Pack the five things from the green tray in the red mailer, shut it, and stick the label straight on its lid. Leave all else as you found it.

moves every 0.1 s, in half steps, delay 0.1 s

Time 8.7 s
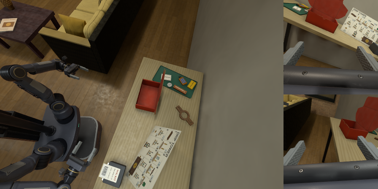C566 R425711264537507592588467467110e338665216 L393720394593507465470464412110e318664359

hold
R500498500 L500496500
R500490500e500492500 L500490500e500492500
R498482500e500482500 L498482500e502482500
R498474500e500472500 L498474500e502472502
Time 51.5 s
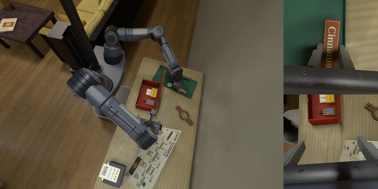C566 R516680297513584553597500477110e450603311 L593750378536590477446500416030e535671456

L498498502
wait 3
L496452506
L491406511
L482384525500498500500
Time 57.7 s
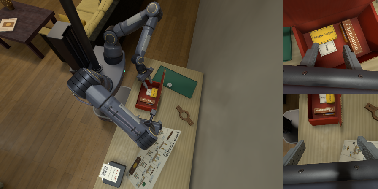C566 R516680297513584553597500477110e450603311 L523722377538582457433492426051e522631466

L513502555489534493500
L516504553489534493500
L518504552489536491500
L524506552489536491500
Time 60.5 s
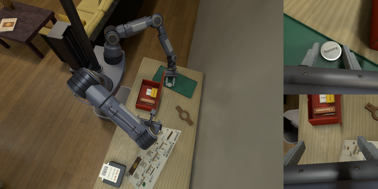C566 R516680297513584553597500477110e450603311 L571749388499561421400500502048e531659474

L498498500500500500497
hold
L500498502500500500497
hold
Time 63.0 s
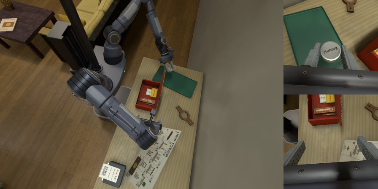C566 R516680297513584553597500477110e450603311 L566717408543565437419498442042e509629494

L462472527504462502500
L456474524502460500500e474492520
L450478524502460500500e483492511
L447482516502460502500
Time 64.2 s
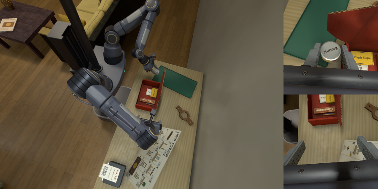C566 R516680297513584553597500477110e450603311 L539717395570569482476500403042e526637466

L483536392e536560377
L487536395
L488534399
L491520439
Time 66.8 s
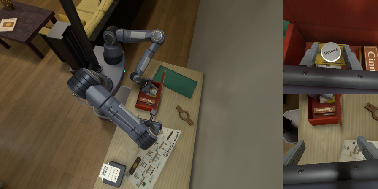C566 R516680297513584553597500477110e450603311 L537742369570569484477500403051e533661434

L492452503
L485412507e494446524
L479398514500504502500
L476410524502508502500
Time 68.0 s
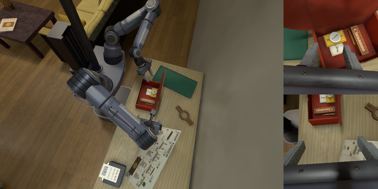C566 R516680297513584553597500477110e450603311 L523712383549578462439500421051e523633469

hold
hold
L498498502
hold
B496499500
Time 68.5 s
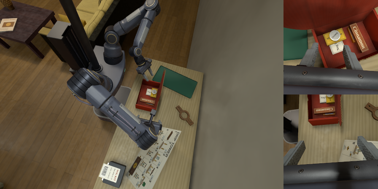C566 R516680297513584553597500477110e450603311 L523711383548579462438500422051e522633472

B486496498
B471492497
B457488495
B447486494
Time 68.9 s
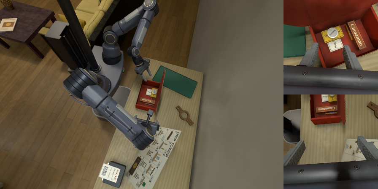C566 R508680296513584553597500476110e438603310 L515711383548579461437500422051e511632470

B443485493
B445485494
B452486495
B461489496
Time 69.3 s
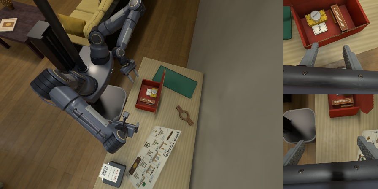C566 R481680293514584553597500474110e413603309 L490711380548579461436500423051e489632467

B475493497
hold
hold
hold
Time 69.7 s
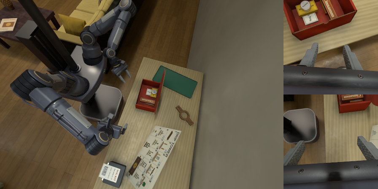C566 R471680292515584553596500474110e406603308 L480711378548579460436500424051e482633467

hold
hold
hold
hold
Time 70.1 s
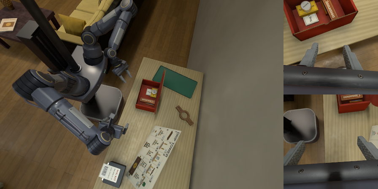C566 R471680292514584553596500474110e406603308 L481711378547579460436500424051e483632467

hold
R535512511504500498460 L535492517502516500479
R571524518506498499460 L568486530504532502500
R590532524508498499460 L587482539502538502500
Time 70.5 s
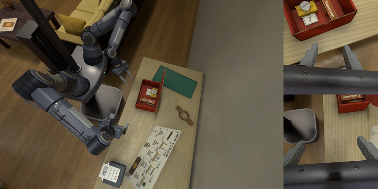C566 R476682293515583554596500474110e412606306 L486710380544579458430501429051e478631476

R587528521508498497500 L583482537502538500500e457496579
R585528521508500497460 L581482537502538498500e472516566
R579528519506500497460 L576482532502536500500e495550560
R583530521506500497461 L577482535502538500500e509576555
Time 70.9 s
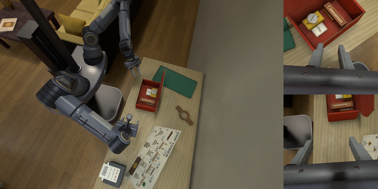C566 R495688297515579559597501475061e426616303 L503707388531580449414501450030e472634491

R587530521508498497500 L577484535502540500500
R589530521508498497500 L576486532504540500500
R587530519508500497500 L572486530504540500500
R585528519508500497500 L568486530504540500500
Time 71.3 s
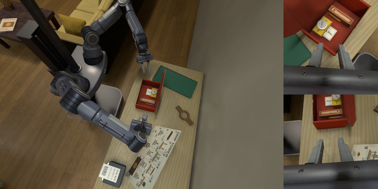C566 R513695302515576564597501477029e441630302 L520704395515582445403501475030e476650497

R587530519508500497500 L566486530502540500500
R561522515506500497500 L572486528502538500500
R525510508 L584484529504534498500
L586484529504532498500
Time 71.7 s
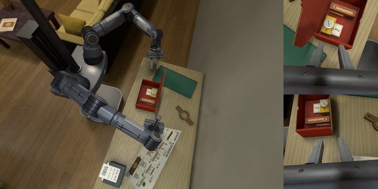C566 R528700305515572568597501477029e450645303 L534702400500583444400500500030e481658492

R496496500 L580486525502528498500
L570490522502526500500
L543492514
L514496505502504498500
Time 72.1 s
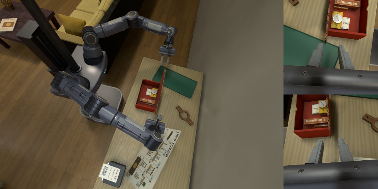C566 R529700305516572568597500477029e451645303 L550699406488583446402500521030e490661476

hold
hold
hold
L500498500
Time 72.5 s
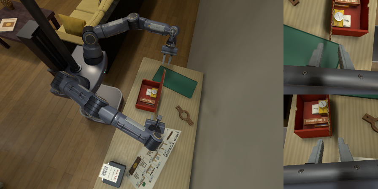C566 R529700305516572568597500477029e451645303 L552699406487584447403500523030e491661474

hold
R496500500
hold
hold
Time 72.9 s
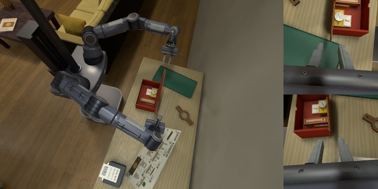C566 R529700305516572568597500477029e451645303 L553698406488584447403500523030e491661473

hold
R500520524 L491526483500502500500
R506542545 L489552467
R508548551 L487560463
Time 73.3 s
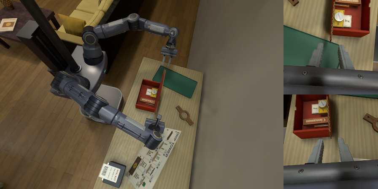C566 R529705309516572568597500477029e451644304 L552704403487584447403500524030e491664473

R508542545500500500470 L489550467500500500470
R504526528 L492532479
R499512512 L495512492
R498502504 L496502498
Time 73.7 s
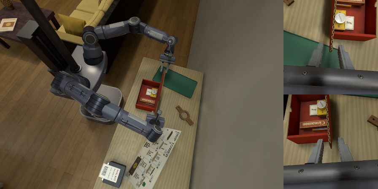C566 R531711315516572568597500477027e452644305 L550711398487584447403500524030e492667472

hold
hold
hold
hold
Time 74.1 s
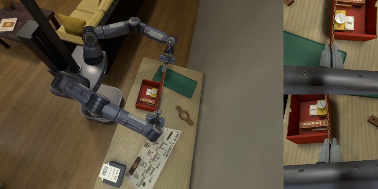C566 R531711315516572568597500477002e452645305 L550712398487584447403500524002e492667472

hold
hold
hold
L496498500
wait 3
R490498503500516500500 L490498501500484500500
R481498506500530500500 L480498502500470500500
R477498510500538500500 L474498504500462500500
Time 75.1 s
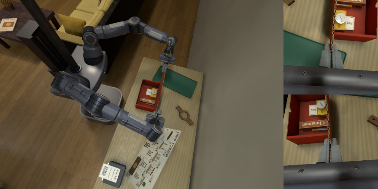C566 R530711315518572567596500473002e451642305 L550712398489584447402500520002e491667474

R479498510500538500500 L476498502500462500500
R481498510500538500500 L478498498500462500500
R481498512500538500500 L476498498500462500500
R483498515500538500500 L476498496500462500500
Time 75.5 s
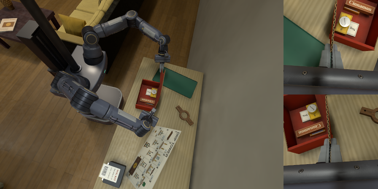C566 R526711317537572559585500447002e441628305 L545712398505584446400500492002e486663485

R483498517500538500500 L476498494500462500500
R483498517500538502500 L477498492500462502500
R485498517500536502500 L479498492500462500500
R486498519500536500500 L479498490502462500500e491456493
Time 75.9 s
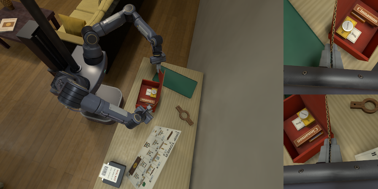C566 R523711320552572547567500426002e434619307 L541712397519584449406500465002e482655490

R488498519500536500500 L481498488502462500500
R490498519500538500500 L481498488500462500500
R490498521500538500500 L481498486500462500500
R492498521500536500500 L483498485500462500500
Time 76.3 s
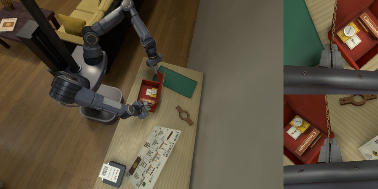C566 R520711323563572530544500410002e429613309 L537712395533584456420500440002e480645488

R492498521500536500500 L483498485502462500500
R494498522500536500500 L485498485502464500500
R494498522500536500500 L485498483500464500500
R496498520500536500500 L488498481500462500500
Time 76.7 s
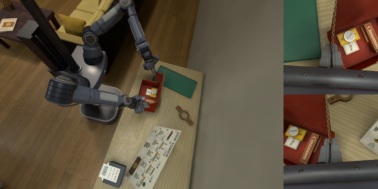C566 R519711328568572509514500401002e425614304 L533712392544584468442500419002e480634477

R498500520500536498500 L488498481500462500500
R496502522499534494500 L487502483498464496500
R494504524499534490500 L485504485497464490500
R494508522499534486500 L483508485495466488500
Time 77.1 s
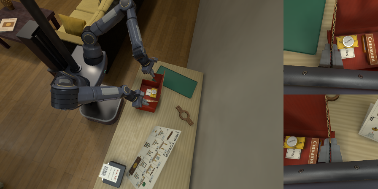C566 R518712332570571493490500401002e429617304 L531712388552583479463500407002e481632469

R492510521498532482500 L483510485493466483500
R489512517496524480500 L483512489494474481500
R487516513496516476500 L480516494492482477500e517522469
R483520507493508469500 L480522502493492469500
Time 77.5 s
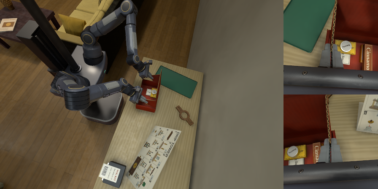C566 R517714336576560474466502406002e440626305 L528714385567574490487498401002e485633458

R480524504491500465500 L479526506493500465500
R480526502489498465500 L481528506493502465500
R482528502489498463500 L484530505491502463500
R484530503489498463500 L486532505491502463500
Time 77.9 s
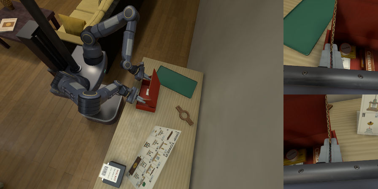C566 R513719337588537471467505406002e450642304 L524720386583554487487495401002e489642453

R486528501487496465500 L486530505493504463500
R488524495484490471500 L489526509501512468500
R489520491480484478500 L493522513506518472520
R492512495485488489500 L495514510505512484500
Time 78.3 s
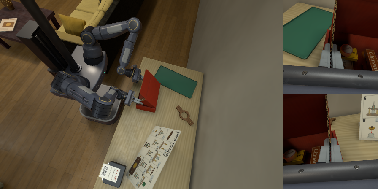C566 R510726337596513474474504404002e456657305 L522726387593531480480498402002e493653448

R496502500494496496500 L496504504500504494500
hold
hold
hold
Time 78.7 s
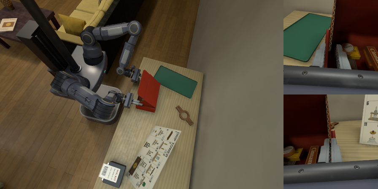C566 R510727336597508477477500403002e456658305 L521727388594526477476500403022e493655448

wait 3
R500498500
R502498500 L502500502
hold
hold
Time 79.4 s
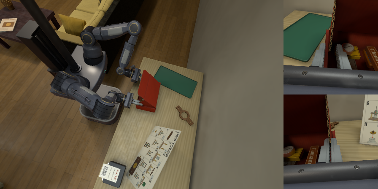C566 R510727336597509477477500403002e456657305 L522727388594527477476500403022e493655448

hold
L461480509502500500500
L428462516504502500540
L437448515510514503500
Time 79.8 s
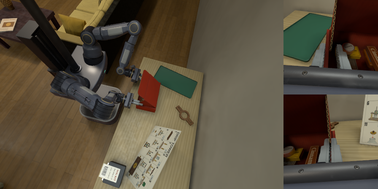C566 R510727336597509477477500403002e456657305 L519726389594527477476500403022e493654448

L469444507516524505500
L488438503520530506500
L492434501520532506500
L494434501520532506500
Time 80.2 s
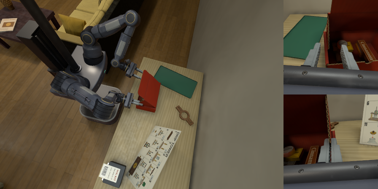C566 R510727336597509477477500403002e456657305 L511713390587534465459510409056e484632458

L494434501520532506500e409388559
L494438501519532508500
L494438501519532508500
L494440500519532508500
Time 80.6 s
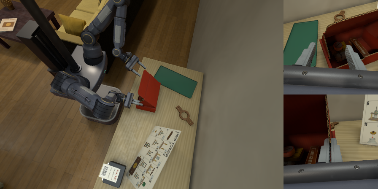C566 R510727336597509477477500403002e456658305 L510700391576544451439520423062e463611470

L492446497519532508500
L494450496520532506500
L496456496520532506500
L497458492519532508500
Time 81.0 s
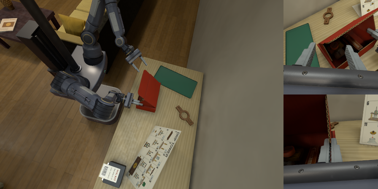C566 R510727336597509477477500403002e456658305 L509688390561554443422527443062e446601474

L499460488519532508500
L501460482519534508500
L506462476521534508500
L510472471522532506500
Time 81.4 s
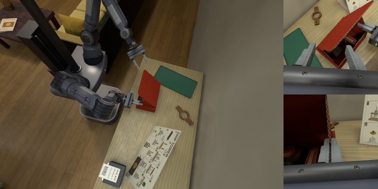C566 R510727336597509477477500403002e456658305 L509681388546564439411529464062e439597470

L515486467522532506500
L517498463519532508500
L519506459519532508500
L520516455520530506500
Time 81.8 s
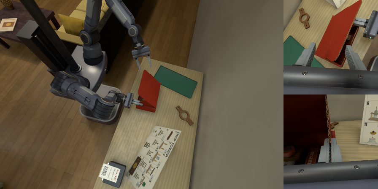C566 R510727336597509477477500403002e456658305 L513678380526577441404527494062e447598460

L520528451520530506500
L525546442518528505500e579544438
L525562440514524505500
L495570467508514503500
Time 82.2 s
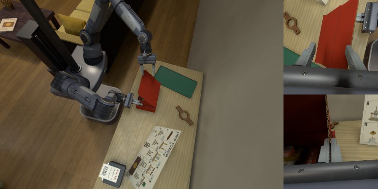C566 R510727336597509477477500403002e456657305 L519685368510585449404522518062e463607448

L460566497
L455558510
L475554508
L496556502
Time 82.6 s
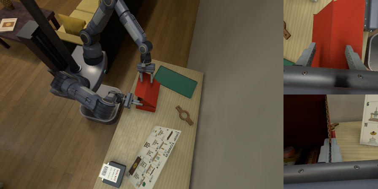C566 R510727336597507478478500403002e456659305 L514698366508586450405522522062e465608446

L508554501
L518548498
R500496500 L524542498500500498482
L520532498
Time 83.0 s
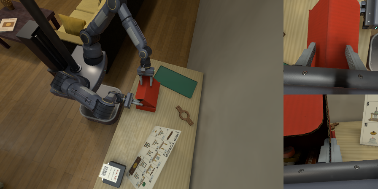C566 R510727336597507478478500403002e456658305 L516707366507586450405521522062e469612444

R498496500500502500514 L512522501
hold
hold
hold
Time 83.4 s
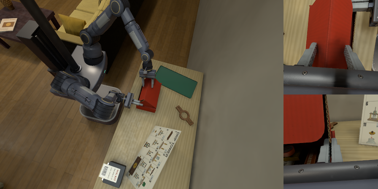C566 R510726336597508476476500403010e456658305 L519712365508586450405522523051e472615443

L498500502
hold
hold
R455496512
R414490515500500500520e502514498 L496502502
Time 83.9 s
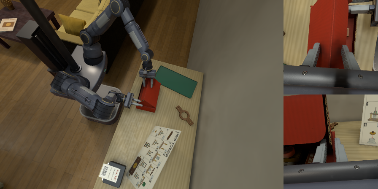C566 R509726336597507477477500403016e456659305 L519712365508586450405522523045e472615443

R420486473e477500468 L490512503497498490500
R448484425496498500500e433484418 L484522505494498477500
R458486404484494503500e413470411 L479528506493500469500
R452490406473488506500 L479530506493500469500
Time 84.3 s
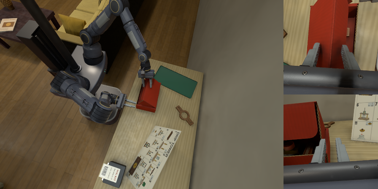C566 R496724330597508477477499403027e450658297 L518714366515584448407530521045e471614444

R445494411465486505500 L481530506493500469500
R443496415465486505500 L483530507495500469500
R443496415465486507500e453454484 L486530505495500469500
R443494413465486507500e457454488 L488528505494500475517
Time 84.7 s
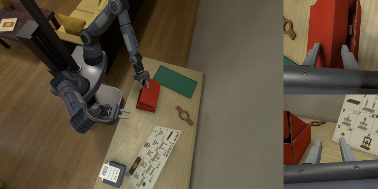C566 R484723309599508486488474404036e433646286 L514721366536574444418554519045e471615441

R445496417465486507500e459464489 L490516505498500498500
R443496413465486507500e459472489 L490508505504500518527
R443496415465486505500e463478489 L490500505507500531500
R443496415463486505500e465484489 L488498503507500535515
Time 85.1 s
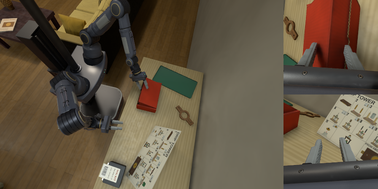C566 R474722293599510493498453412036e427640284 L512724367537573443419556519063e473616441

R443496417465486507500e469490489 L486498505507500535500
R443496415465486507500e473494490 L483500507509500537500
R443496415465486505500e477500488 L481504506509500535500
R443496415465486505500 L481510506507500531500
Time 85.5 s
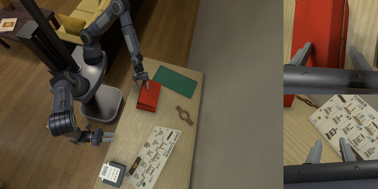C566 R461722274599514501510432427036e420638281 L509724368517583448408532521079e473616444

R441496413465486507500 L486522505504500520500
R443498415465486507500 L490532503
R443498415465486507500 L492530503
R443496415465486505500 L496524504
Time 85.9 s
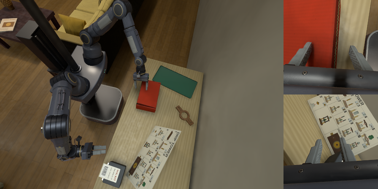C566 R450722255598520507521417448036e414640278 L507728368505587451404518522078e476620443

R441496413465486505500 L496522504
R443498413465486507500 L498520502
R441498413463486507500 L498512502
R446498421467488505500
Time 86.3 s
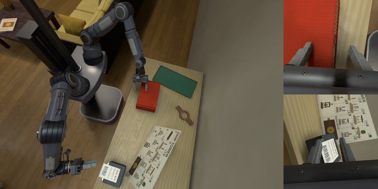C566 R436721234595528513530408476036e405649272 L506733368505587450404518522078e478623442

R466498451480492502500
R487496483
R500496500498502500500
hold
